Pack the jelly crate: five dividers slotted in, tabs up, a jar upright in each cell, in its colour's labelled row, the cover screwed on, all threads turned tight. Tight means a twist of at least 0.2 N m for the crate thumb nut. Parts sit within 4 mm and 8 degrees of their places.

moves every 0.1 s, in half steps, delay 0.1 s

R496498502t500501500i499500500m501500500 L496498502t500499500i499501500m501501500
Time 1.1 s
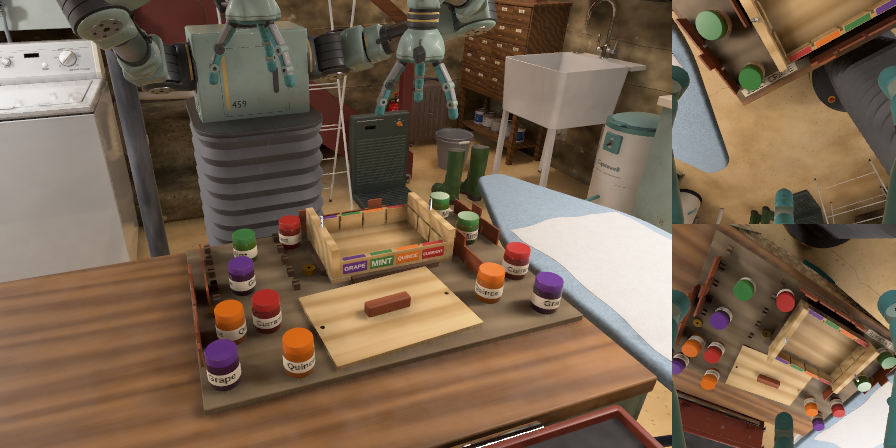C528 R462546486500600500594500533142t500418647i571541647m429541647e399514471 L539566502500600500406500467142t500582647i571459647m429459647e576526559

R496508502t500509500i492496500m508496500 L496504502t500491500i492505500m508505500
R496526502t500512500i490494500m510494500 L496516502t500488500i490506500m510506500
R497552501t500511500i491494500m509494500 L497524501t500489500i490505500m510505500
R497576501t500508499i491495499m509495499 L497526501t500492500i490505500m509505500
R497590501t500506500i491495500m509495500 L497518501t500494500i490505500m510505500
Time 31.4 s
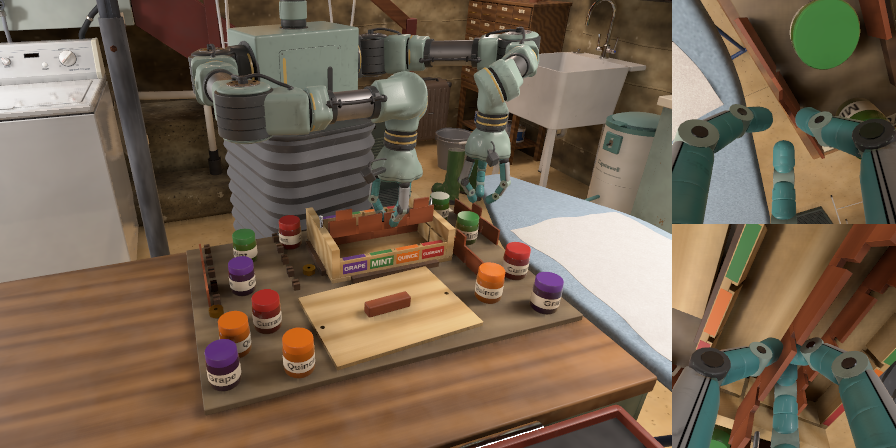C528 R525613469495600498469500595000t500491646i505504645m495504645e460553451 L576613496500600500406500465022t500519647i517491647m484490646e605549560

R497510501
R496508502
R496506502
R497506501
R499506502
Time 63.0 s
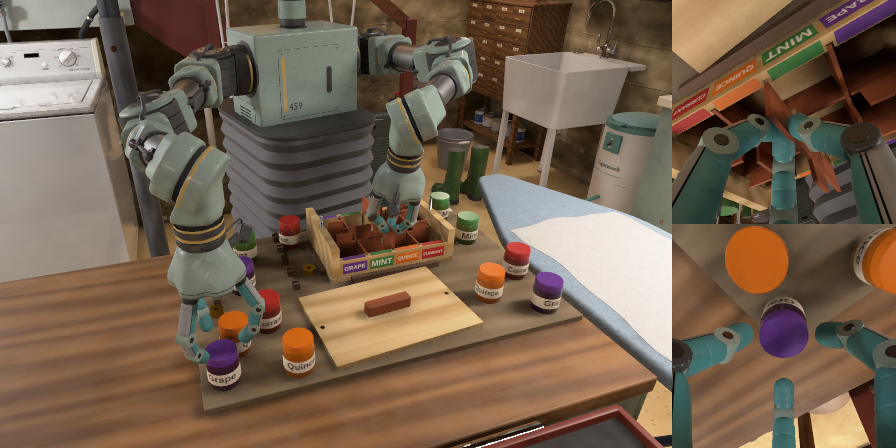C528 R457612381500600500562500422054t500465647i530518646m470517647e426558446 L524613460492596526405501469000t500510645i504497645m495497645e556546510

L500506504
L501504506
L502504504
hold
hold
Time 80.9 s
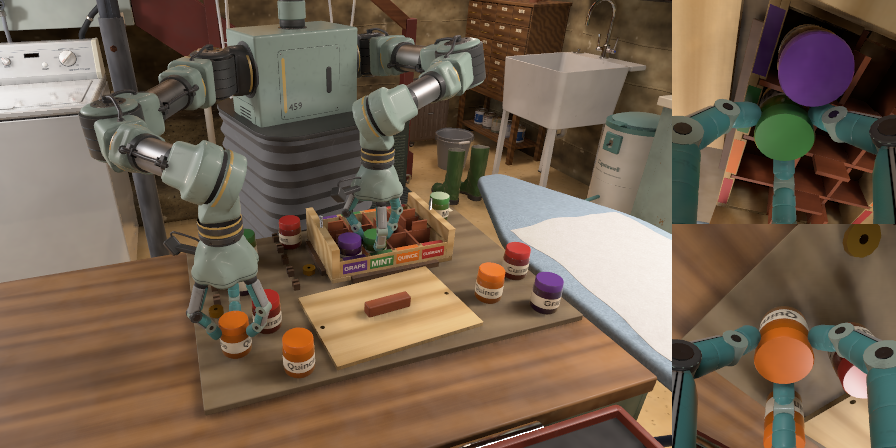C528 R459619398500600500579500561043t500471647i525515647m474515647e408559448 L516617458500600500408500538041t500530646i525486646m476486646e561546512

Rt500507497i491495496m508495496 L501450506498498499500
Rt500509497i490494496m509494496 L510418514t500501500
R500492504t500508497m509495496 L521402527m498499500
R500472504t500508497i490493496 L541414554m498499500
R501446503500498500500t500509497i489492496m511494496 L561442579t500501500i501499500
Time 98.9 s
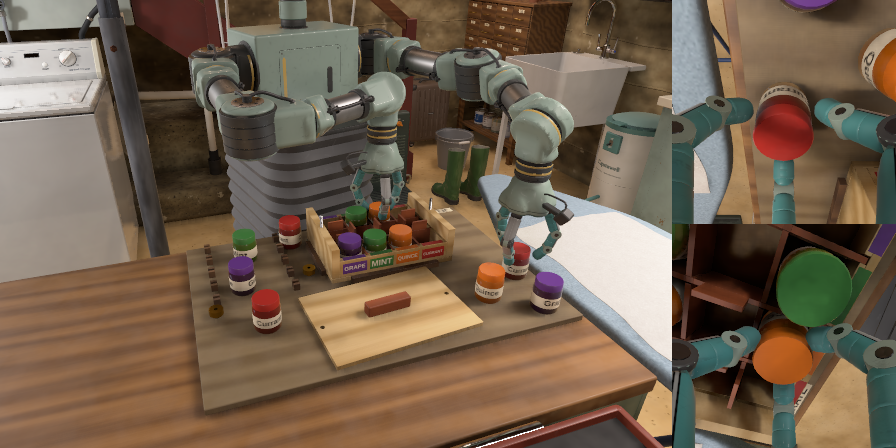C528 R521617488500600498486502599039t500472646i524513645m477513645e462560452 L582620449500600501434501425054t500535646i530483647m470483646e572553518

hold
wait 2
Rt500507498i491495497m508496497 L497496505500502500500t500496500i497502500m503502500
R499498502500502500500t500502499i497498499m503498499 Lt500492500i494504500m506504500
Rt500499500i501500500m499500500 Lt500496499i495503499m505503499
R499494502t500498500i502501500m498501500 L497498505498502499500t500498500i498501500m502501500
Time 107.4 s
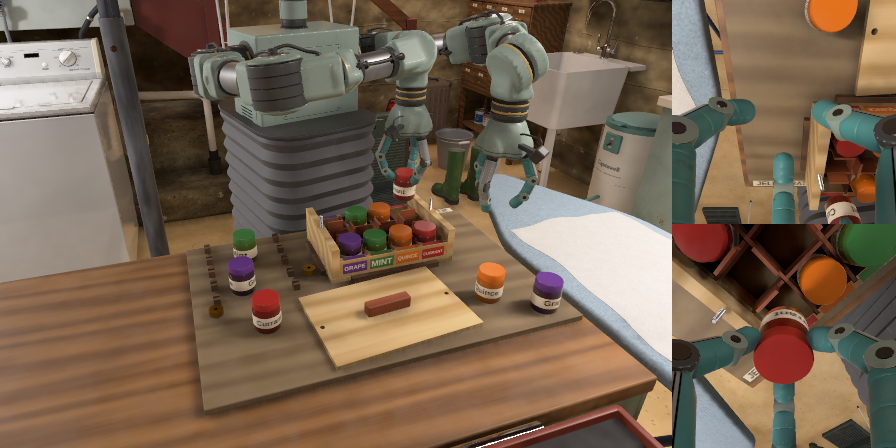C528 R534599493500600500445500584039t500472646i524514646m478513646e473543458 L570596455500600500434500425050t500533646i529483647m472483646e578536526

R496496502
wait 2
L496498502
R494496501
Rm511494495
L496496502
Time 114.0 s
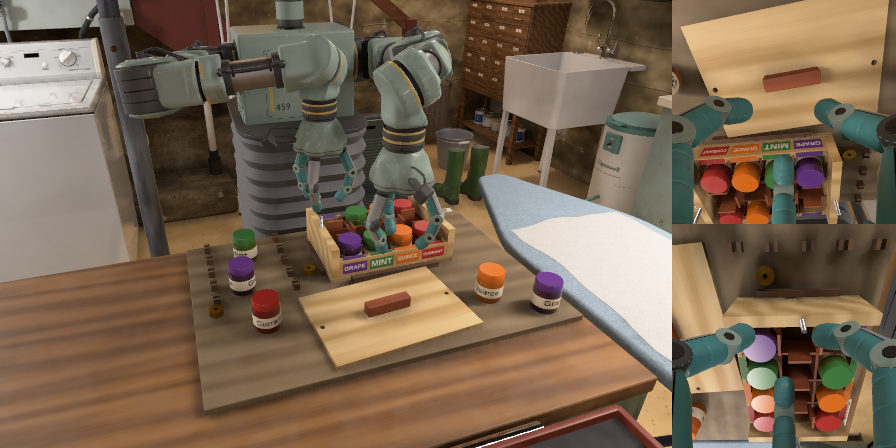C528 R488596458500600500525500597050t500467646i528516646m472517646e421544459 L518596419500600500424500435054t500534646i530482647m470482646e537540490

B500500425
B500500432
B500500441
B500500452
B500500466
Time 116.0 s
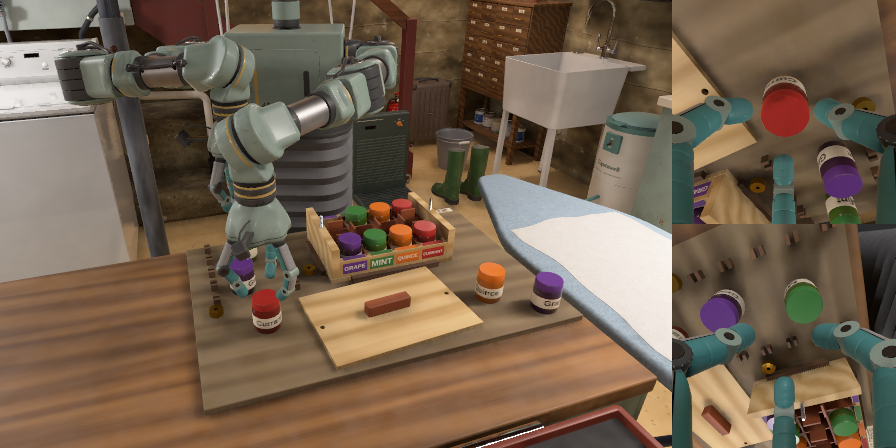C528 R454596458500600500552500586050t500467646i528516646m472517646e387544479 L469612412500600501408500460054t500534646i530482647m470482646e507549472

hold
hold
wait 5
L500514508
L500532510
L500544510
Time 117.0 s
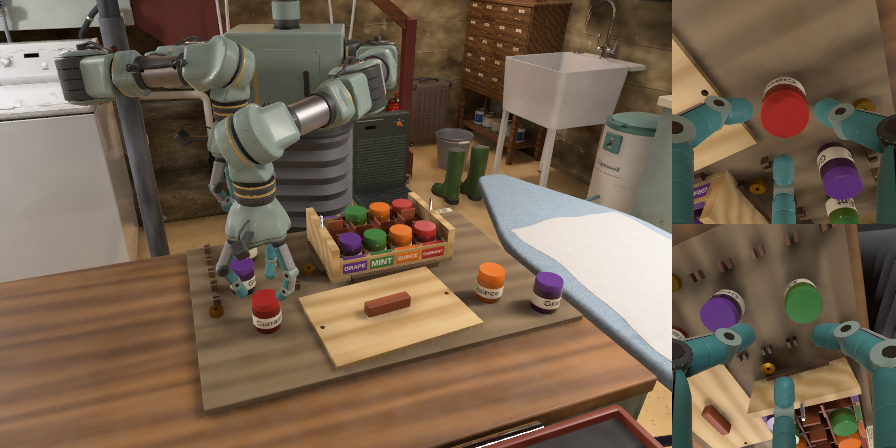C528 R454596458500600500552500586050t500467646i528516646m472517646e387544479 L469612412500600500408500460054t500534646i530482647m470482646e508549472

L502538508
L504522506
hold
L502500506
hold
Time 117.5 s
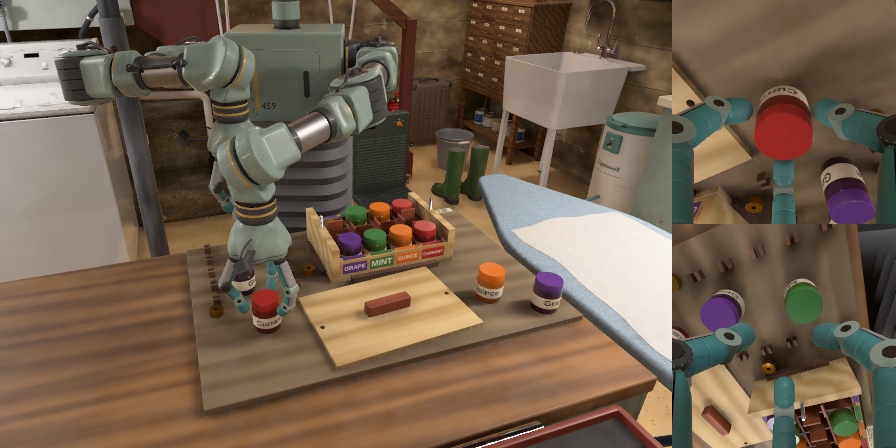C528 R454596458500600500552500586050t500467646i528516646m472517646e387544479 L469619412500600500408500460054t500534646i530482647m470482646e508554472

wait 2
Rt500498500i502501500m498501500 L502498506500502500500t500497500i496502500m503502500
R502498502500502500500 Lt500493500i493504500m506504500
Lt500497500i495503499m505503499
Lt500498500i498501500m502501500
Lt500496500m504502500
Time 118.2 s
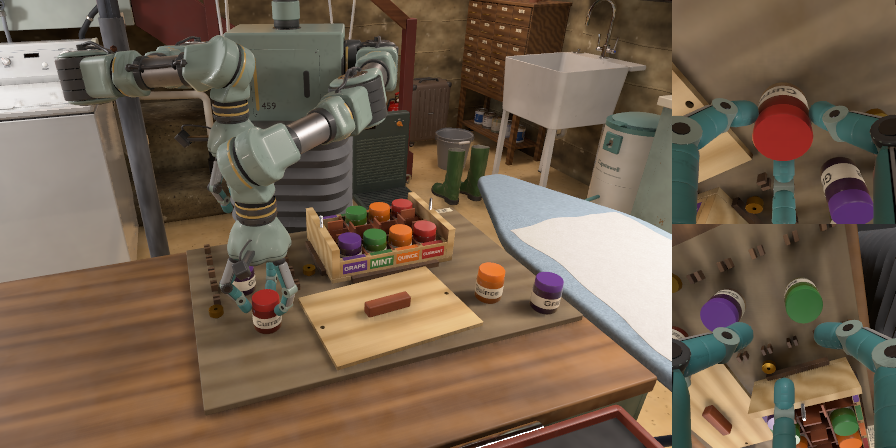C528 R454596458500600500552500585053t500465646i530517646m470518646e388544479 L469620412500600500408500461043t500530646i526485647m474485646e508554472

L502496506
Lt500499500
L502492506t500498499i496503499m503502499
L504474506t500494498i490506497m508505497
R500498500 L504450506500498500500t500489496i485509494m513508494
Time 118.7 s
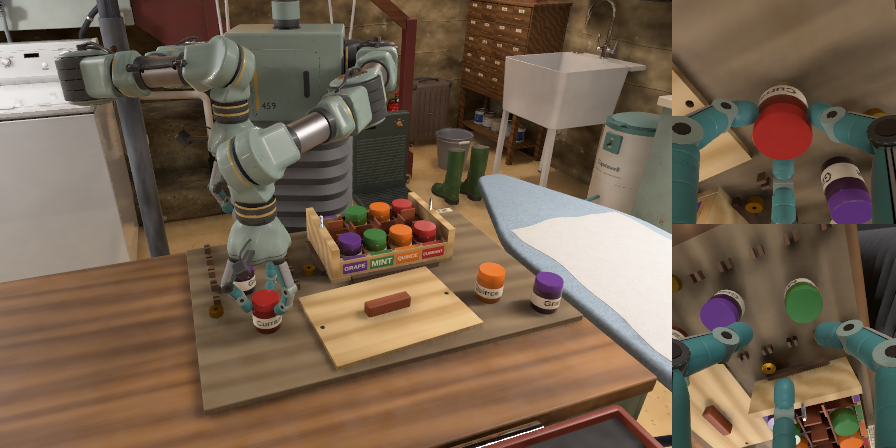C528 R454596458500600500553500585054t500465646i530517646m470518646e388544479 L469619412500600500408500461041t500528646i526485647m476486647e508554472

R502508490 L508418512
R501518476500502500500 L517398519
R503532460500504500500 L535402537500502500500
R504540448500506500500 L552422554500504500500
R504548440498508500500 L570450572500506500500
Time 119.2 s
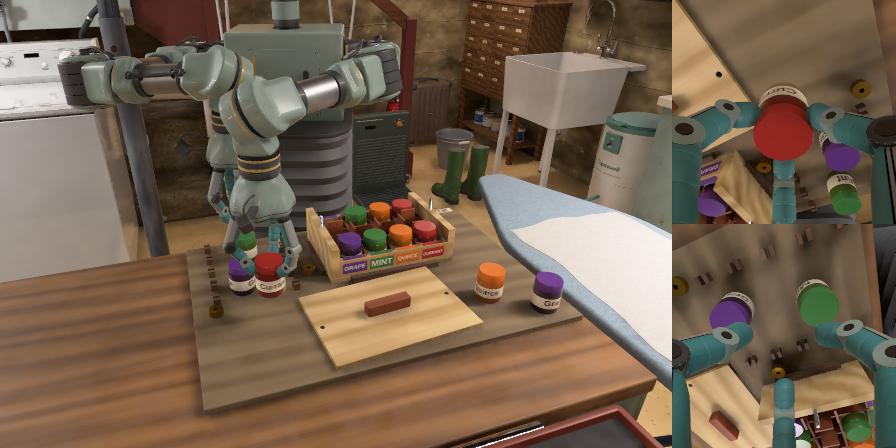C528 R454600453500600500554500584054t500465646i530517646m470518646e389546479 L472602416501600500408500461039t500527646i524486646m477487646e514543472

R506552434498510500500 L583470583502506502500
R504546438498510500500 L591486593502506502500
R504538448500508500500 L593492595502506500500
R501524468 L593494597502508500500e623504534
R500512486498502500500 L591494595502508500500
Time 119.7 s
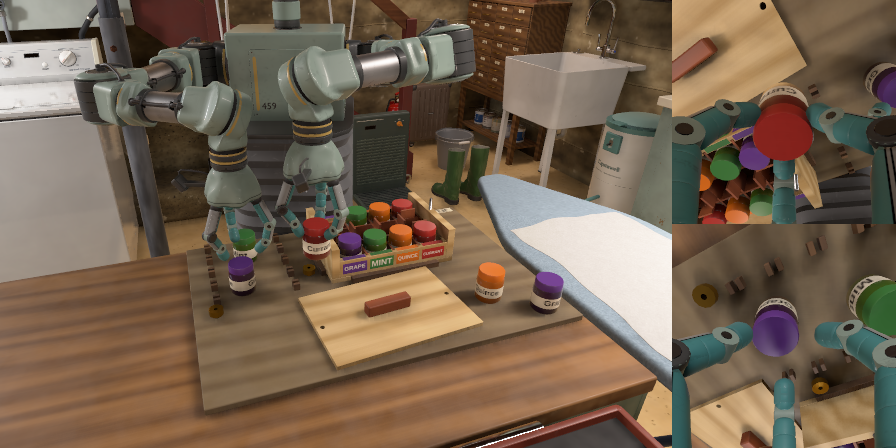C528 R455611439500600501559499581054t500465646i530517646m470518646e395552477 L491597434500600499406500466039t500527646i524486646m477487646e546535476

L591496595502506500500
L591496595502506500500
L591494595502506500500
L591494593502508500500
L591494593
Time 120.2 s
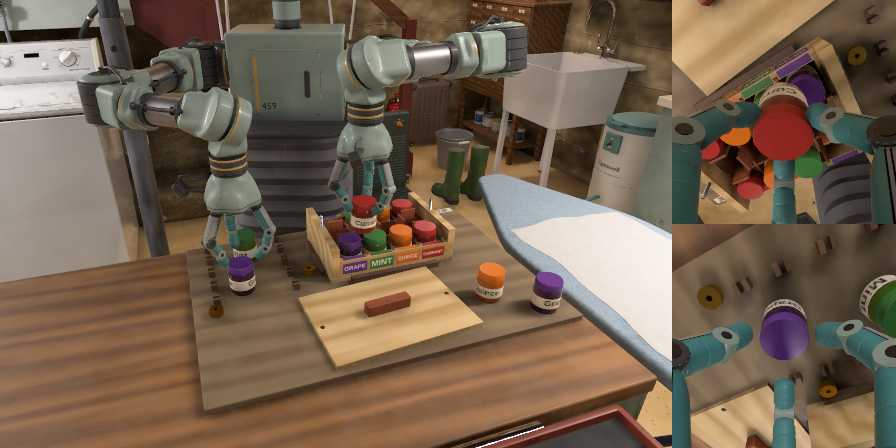C528 R455612438500600500560500580054t500465646i530517646m470518646e396553477 L512596455500600500404500471039t500527646i524486646m477487646e572536487

L591494593500506500500
L589498593502506500500
L585500589502506498500
L570508576502506498500
L552514556
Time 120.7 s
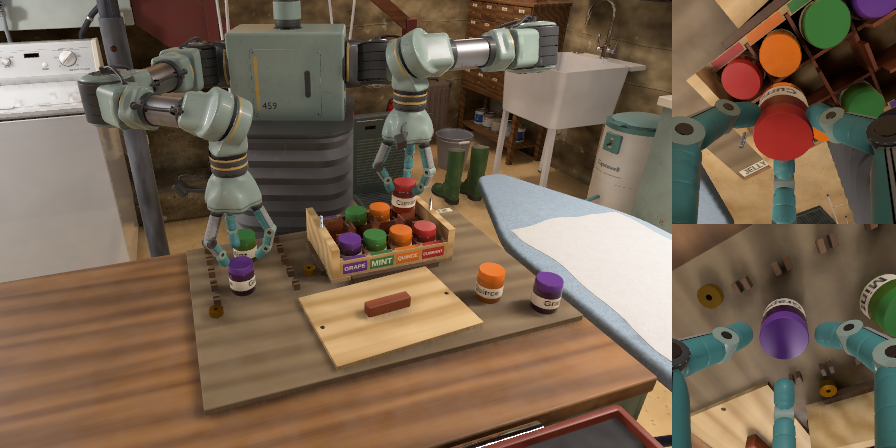C528 R455612438500600500560500580054t500465646i530517646m470518646e396553477 L533596475500600500403500475039t500527646i524486646m477487646e593538506

L529516535
L513510518502502500500
hold
hold
Li488509494
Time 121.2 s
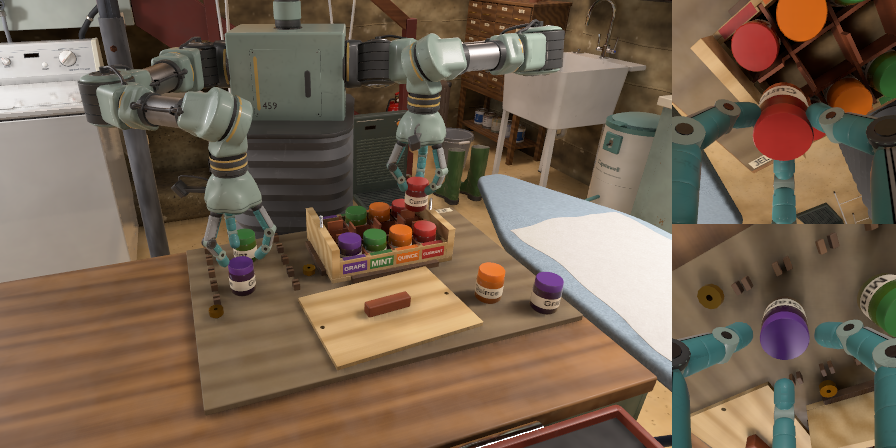C528 R455612438500600500560500580054t500465646i530517646m470518646e396553477 L538599480500600500403500477039t500527646i524486646m477487646e600541514

hold
hold
hold
R496496502 L494496498
hold
R494496504
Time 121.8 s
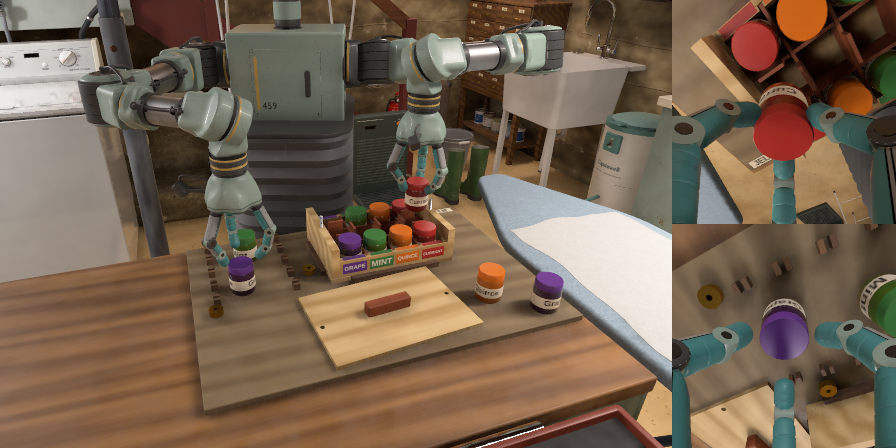C528 R455612438500600500560500580054t500465646i530517646m470518646e396553477 L538599480500600501403500477039t500528646i525486646m477487646e600541514

hold
hold
hold
R500514502 L496504504
R502532502 L496512504
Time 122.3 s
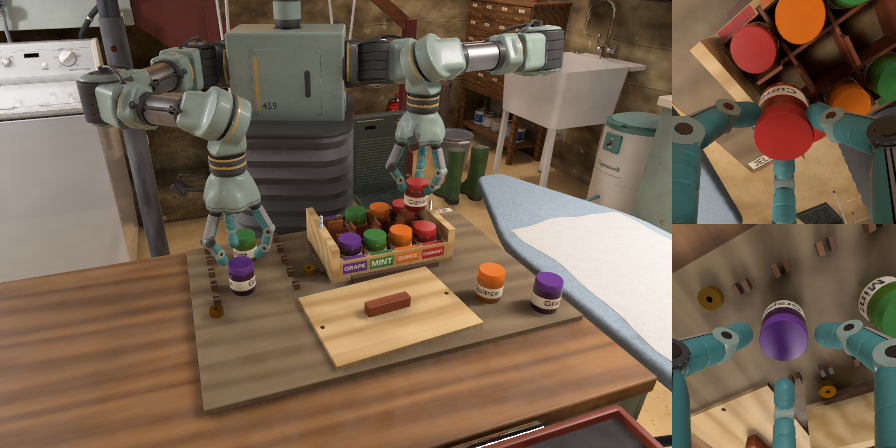C528 R455612438500600500560500580054t500465646i530517646m470518646e395553477 L538599480500600501403500477039t500528646i525486646m477487646e599540514

R502544502 L494520504
R500538502 L496522502
R498522502 L496526502
L498528502
L498532504
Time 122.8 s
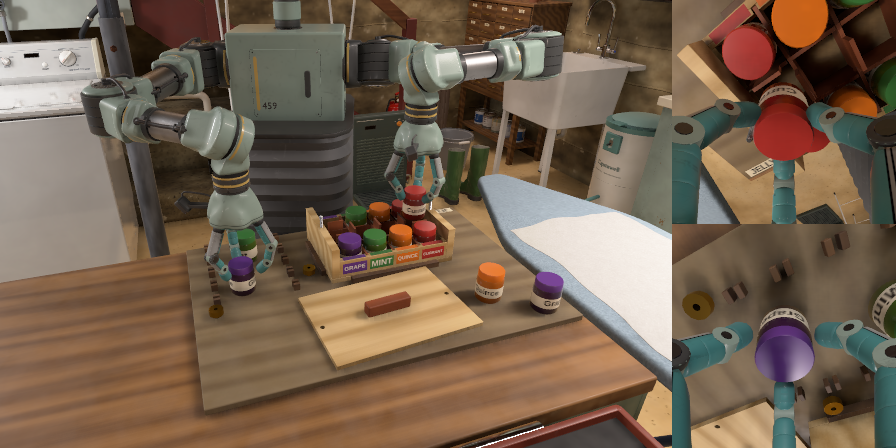C528 R455619438500600500560500580054t500465646i530517646m470518646e396558477 L537604480500600501403500477039t500528646i525486646m477487646e599543513

L498532504
L498532502
L498530502
L498520502
hold
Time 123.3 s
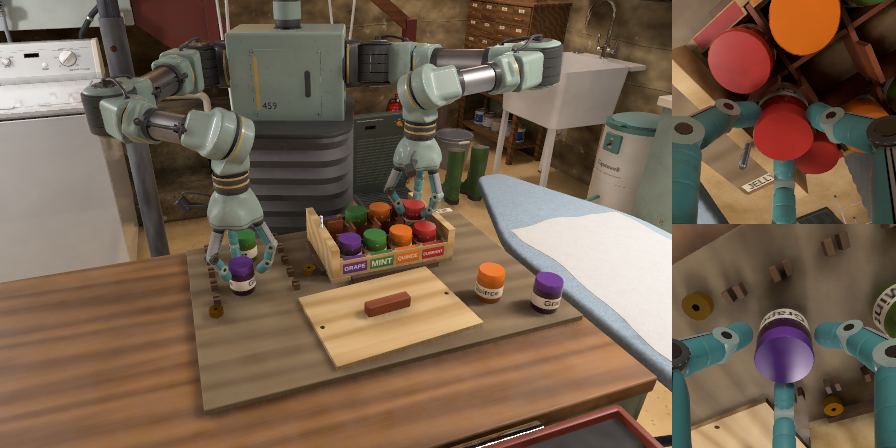C528 R455619438500600500560500580054t500465646i530517646m470518646e396558477 L537612480500600501403500477039t500528646i525486646m477487646e599547512

hold
R498498504
hold
R498498502500502500500t500503500i497498500m503498500 Lt500492497i491506496m509505496
Rt500511500i491495500m509495500 Lt500497499i497502499m503502499
Rt500503499i496498499m504498499 L498496502500502500500t500501500i501500500m499500500
R498498504500502500500t500501500i499499500m501499500 Lt500502500i502499500m498499500
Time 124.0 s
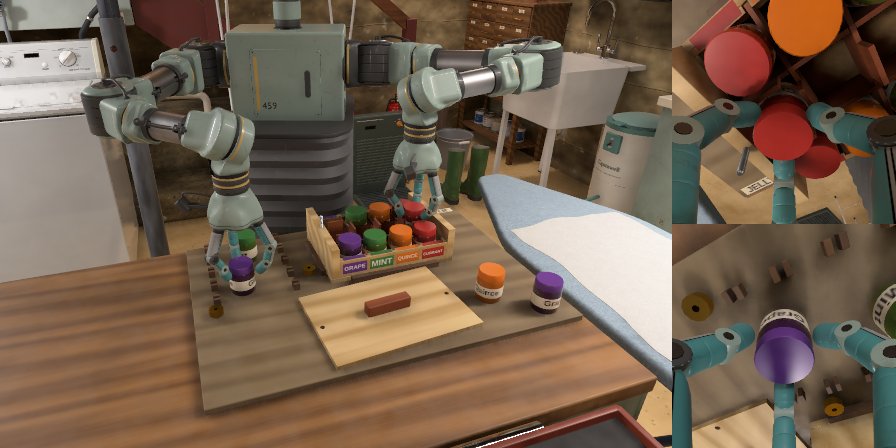C528 R455619438500600500560500580047t500468646i527516646m473516646e396558477 L538613480500600501403500477039t500528646i525486646m477487646e600547512

Rt500499500m503498500 L498494502t500503500i503498500m497498500
Rt500504500i495497499m504497499 L498476502
Rt500509498i490494497m510494497 L500456500500496500500t500502500m497498500
Rt500512497i486492495m513492495 L506440488500492500500
R498494502 L515442472500486500500t500501500
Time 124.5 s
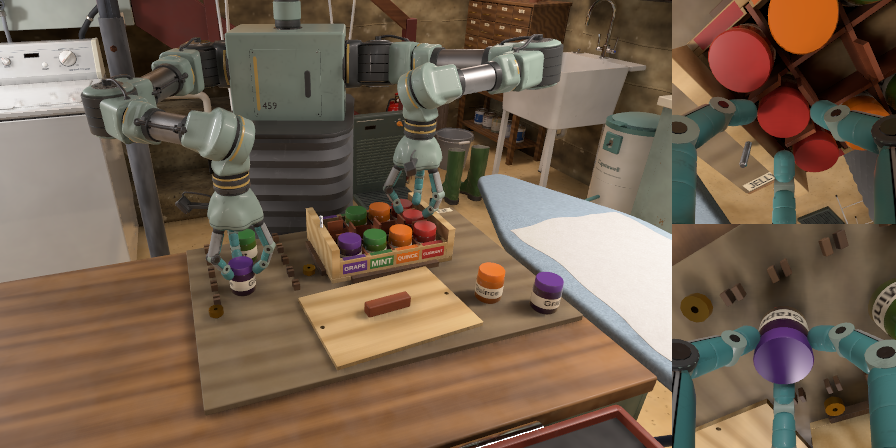C528 R455620438500600500561500579040t500471646i525514646m476514646e396558477 L538610480500600501403500478047t500532646i528484646m473485646e600546513

R498476502500498500500m512493495 L530462447500476500500t500501500
R500452502t500510496 L542488429500466500500
R506422510 L549508416500458498500
R515406522500496498500 L551516412498456498500
R529406537500486498500 L549518412498458498500
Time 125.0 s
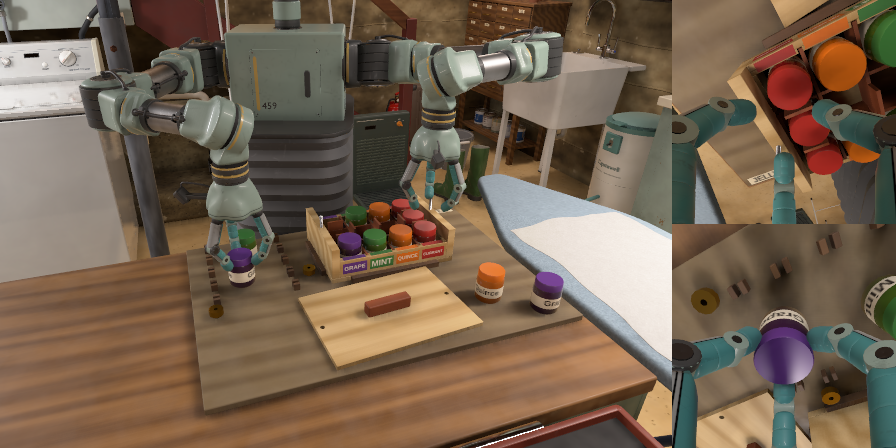C528 R455613438500600500560500580039t500472646i524514646m477513646e396554476 L545604468499600501409500459049t500533646i528484646m472484646e599544513

R544418553500474500500 L549516412498458498500
R560438568500464500500 L549516412498458498500
R571454580500460500500 L551516410498458498500e471504461
R577464588502458500500 L551518412498458500500
R579466590502460500500 L549516414498460498500
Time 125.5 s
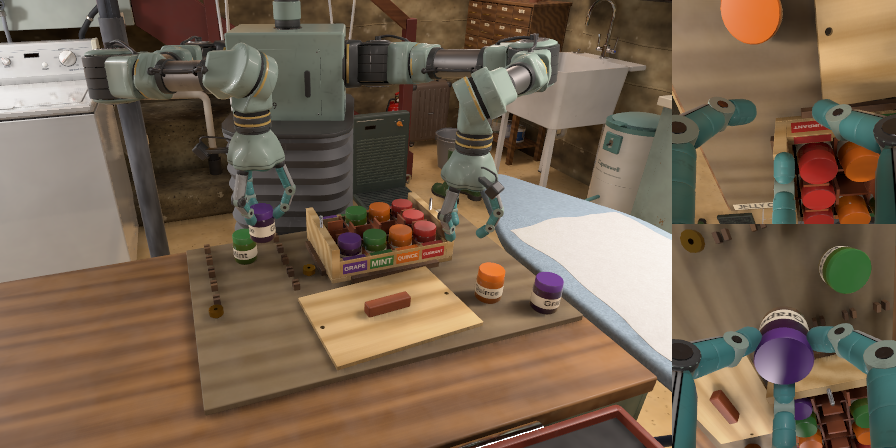C528 R466597449500600499544500590039t500472646i524514646m477513646e401543476 L556608447500600501427500431049t500533646i528484646m472484646e595546506

R579466590502460500500 L542512429498466498500
R579468590500458500500e568484500 L532508445498472498500
R579476590500458500500e574488502 L517502467
R575484586500460500500e574498502
R562508572500466500500e564510502
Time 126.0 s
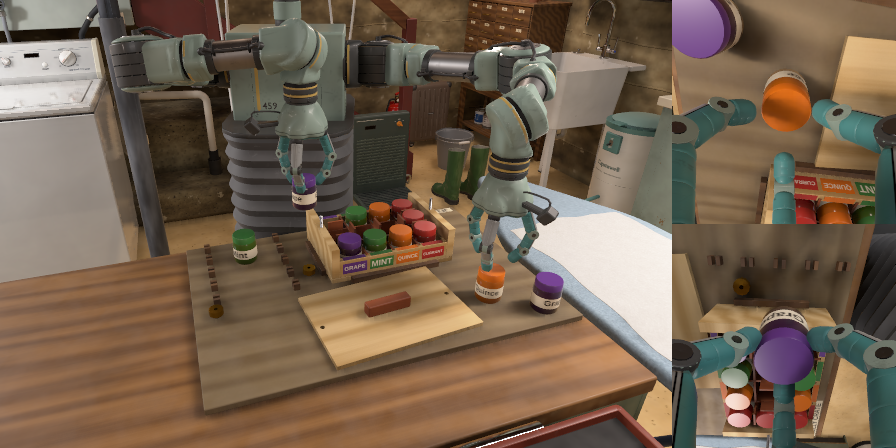C528 R485590469500600500513500599039t500472646i524514646m477513646e415538476 L565611431500600500447500415049t500533646i528484646m472484646e588547499

R548530557500474498500 L498496504
R529548535500484498500
R513546520
R502530508
hold
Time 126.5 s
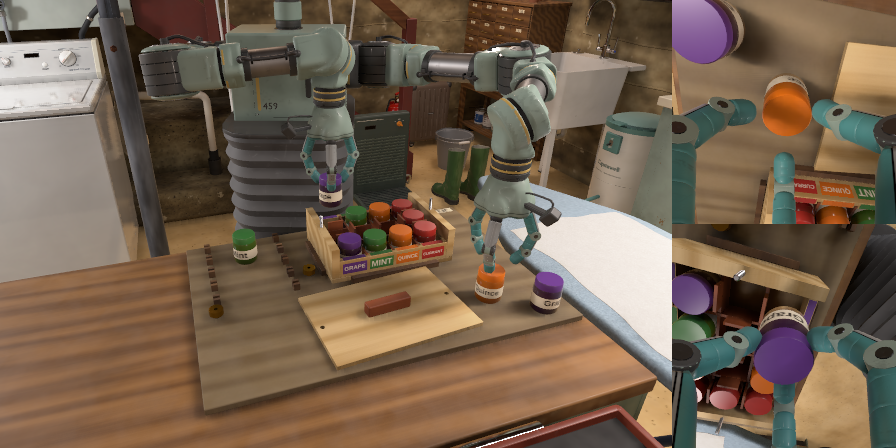C528 R495597480500600500494500600039t500472646i524514646m477513646e425543476 L566612431500600500447500415049t500533646i528484646m472484646e588547498

hold
hold
R498506504 L496514502t500502500i502498500m498498500
R498514504 L494532502
R498520502 L494542502500498502500i502499500
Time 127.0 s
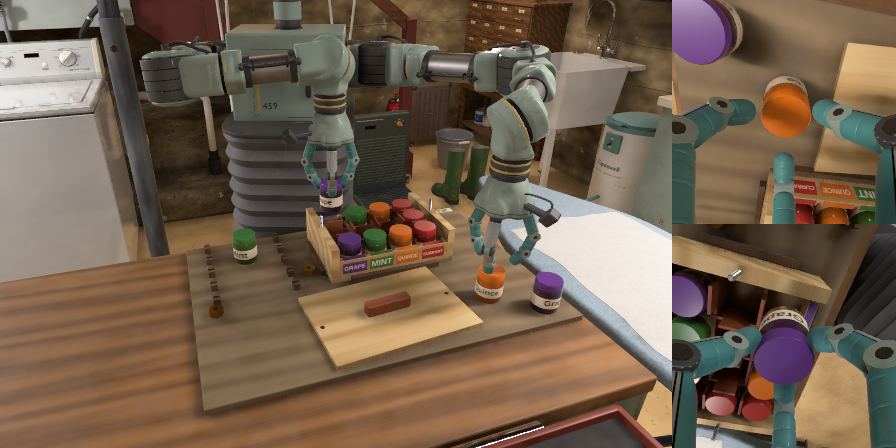C528 R495600480500600500494500600039t500472646i524514646m477513646e425544476 L565613431500600500447500415051t500534646i529483646m471483646e588547498

R498520502498500500500 L496536502
R498524502 L498522504
R498528504
R496530504
R496532504
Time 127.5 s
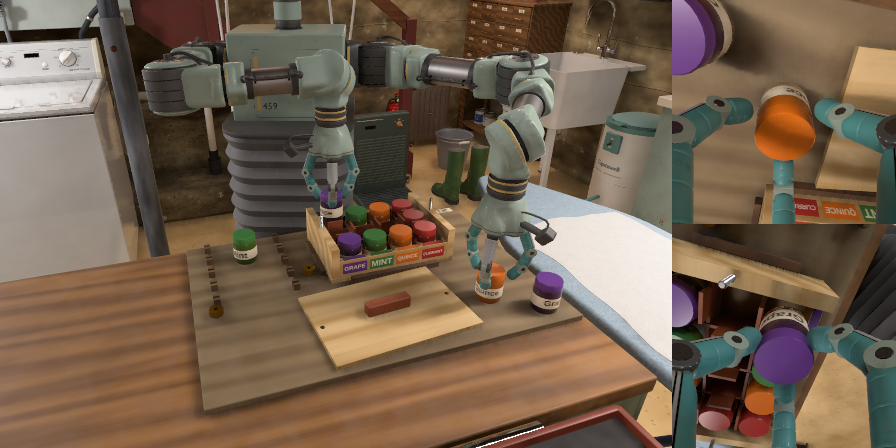C528 R495606480500600499494501600039t500472646i524514646m477513646e425548475 L565620431499600500448499415054t500535646i530483646m470482646e588552498

R496532502
R498528502
R498518502
hold
hold
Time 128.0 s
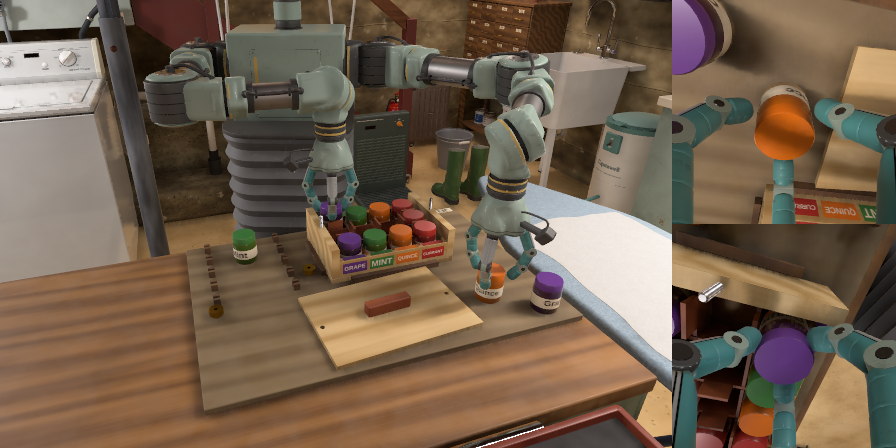C528 R495612480500600499494501600039t500472646i524514646m477513646e425553475 L565620431499600500448499415054t500535646i530483646m470482646e588552498

hold
R498496502500502500500t500507497i490494496m509495496 L498496502500502498500t500496500i497502500m503502500
Rt500502499i497498499m503498499 Lt500492500i494504500m506504500
Rt500499500i501500500m499500500 Lt500496499i495502499m504503499
R498494502t500498500i502501500m498501500 L498498502500502500500t500498500i498501500m501501500
R496478502t500497500i503502500m497502500 Lt500501500i496502500m503502500
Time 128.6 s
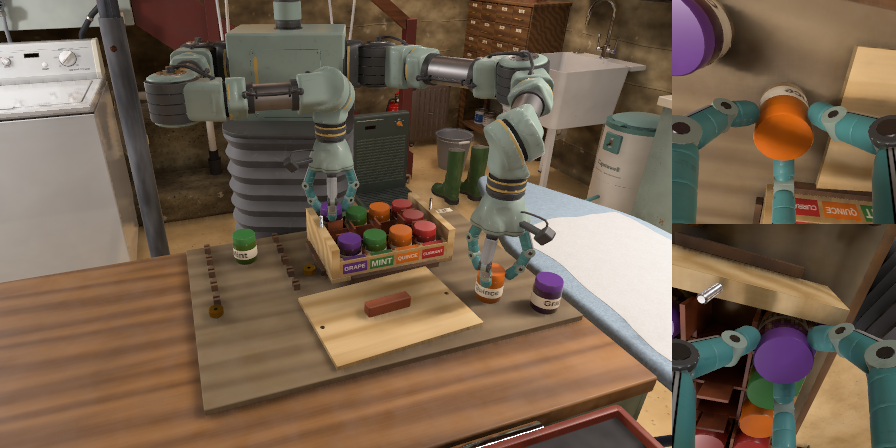C528 R495612480500600499495501600042t500471646i525515646m476514646e425553475 L565619431500600500447500415043t500530646i526485646m474485646e588551498

R488460498500498498500 L498496504i497502501
R460456487500492498500m497502500
R427468476500486500500t500499500 L498492504t500498499i498501499m502501499
R401488465500482500500 L496474502500498500500t500493498i492504496m507504497
R391506461500482500500i501500500 L494450502t500489496i487507494m512507495
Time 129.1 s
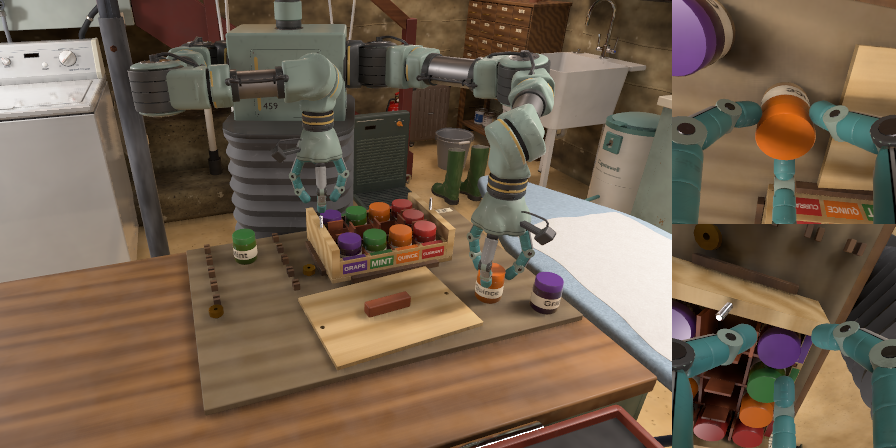C528 R488606477500600499490501599048t500468646i528516646m472516646e419548475 L565619431500600500446500416042t500530646i524486647m475486646e588551498

R387516462502482500500 L490416508t500489497m513507495
R387518462502480502500t500499500 L485398518
R391518463500480502500 L471402535500510500500
R395516465500482502500 L456424551500522500500
R413512471500486500500 L438454572500534500500
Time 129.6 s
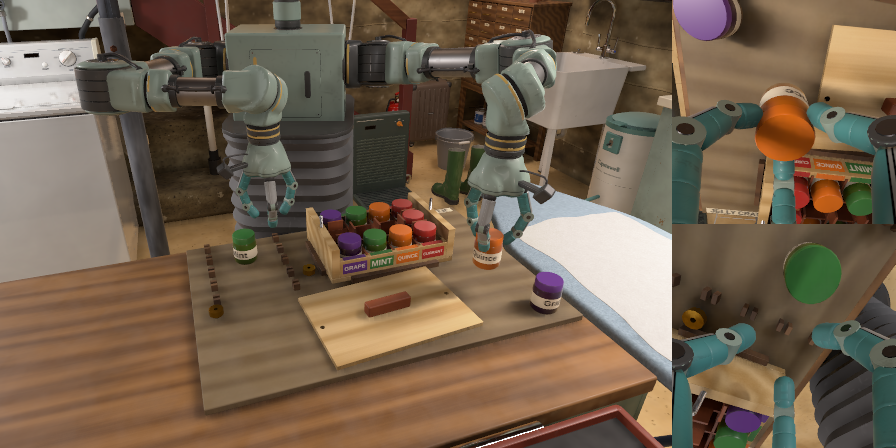C528 R463610468500600500475500597050t500467646i529516646m472516646e395548477 L562602434500600500444499417039t500528646i523487646m476486646e589543500

R431510478500488500500 L425476584500540500500
R462504487 L415490595502544500500
L411498597502544500500
R496498500 L411500599502544500500
L411500599500544500500
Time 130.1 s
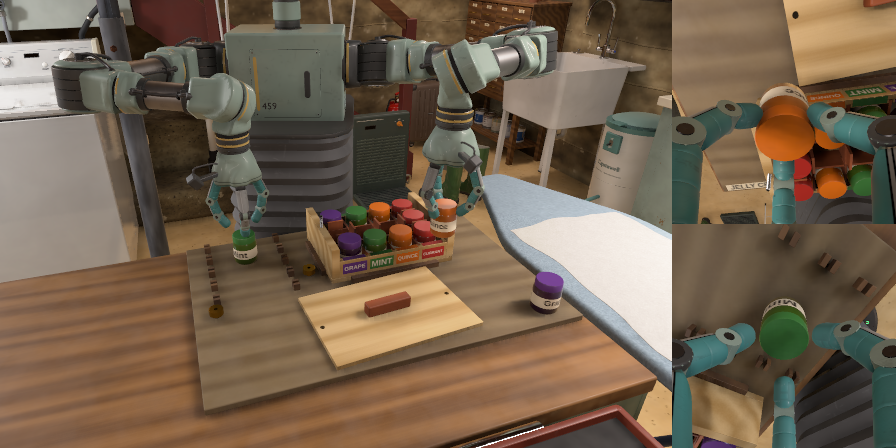C528 R452612464500600500469500595050t500467646i529516646m472516646e383548480 L545598454500600500421500438039t500528646i523487646m476486646e593540505

L413500597500542500500
L417500591502540500500
L430500574502532500500
L448498556502526502500
L471498533
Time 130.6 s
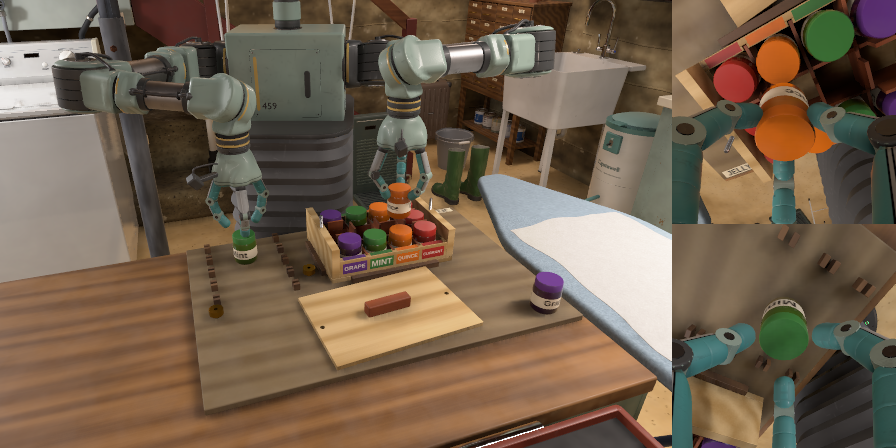C528 R452612464500600500469500595050t500467646i529516646m472516646e383548480 L528599473501600500407501465039t500528646i523487646m476486646e591539503

hold
L496498506
hold
hold
R498514504t500498500i502501500m498501500 L496502500
R498532504 L496510500
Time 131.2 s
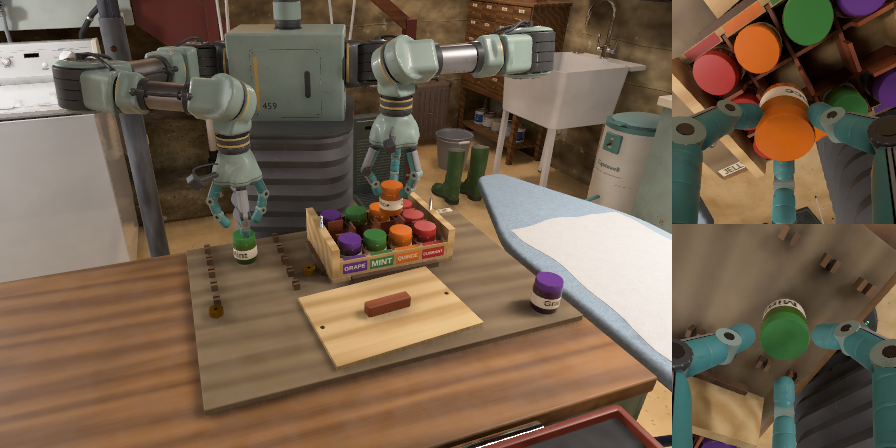C528 R452612464500600500469500595050t500467646i529516646m472516646e383548480 L525599476500600500405500469039t500528646i523487646m476486646e590539502

R498542506 L496516500
R498536504e502534498 L498518500500500502500
R498522502 L498520502
L498522504
R498500502498500500500 L498524504
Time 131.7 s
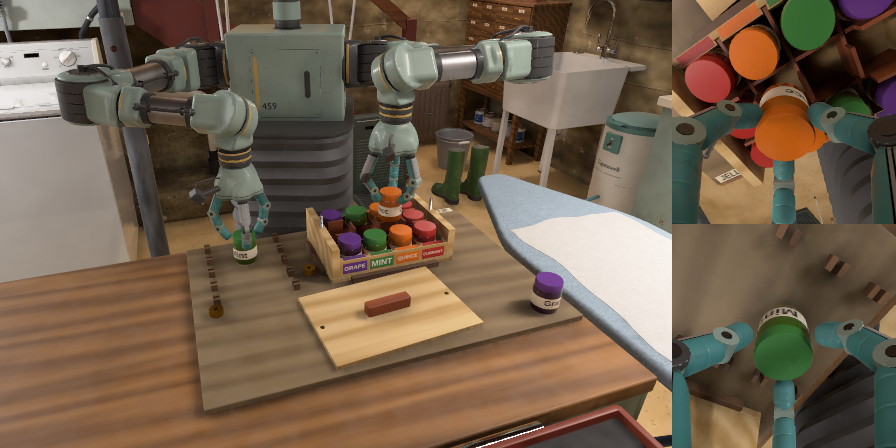C528 R452619464500600500469500595054t500465646i530517646m470517646e384554480 L525603475499600500405499469039t500528646i523487646m476486646e591542502

L498526502
L498530502
L498530502
L498528504
L498524502
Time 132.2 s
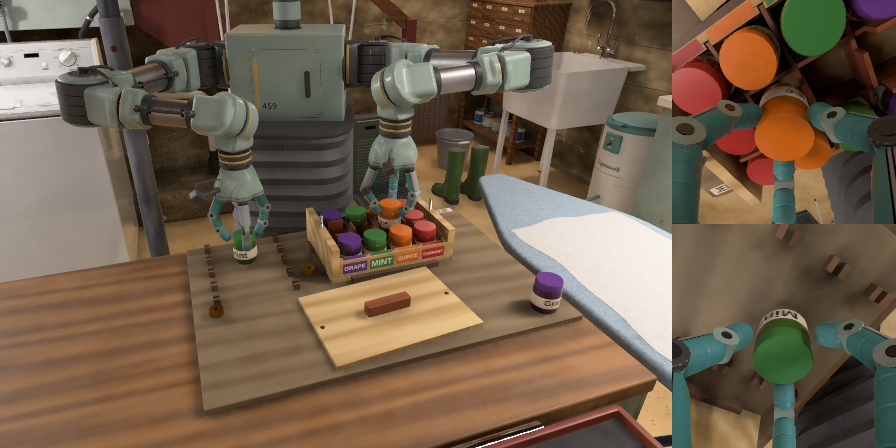C528 R452620464500600499469500595054t500465646i530517646m470517646e384554480 L525610475499600501405499468039t500528646i523487646m476486646e591546501

L498516502
hold
hold
hold
Rt500507500i493496500m506496500 Lt500495498i494503498m506504498
R498498502500502500500t500501500i498499500m501499500 L498496502500502500500t500500499i499500500m501500500
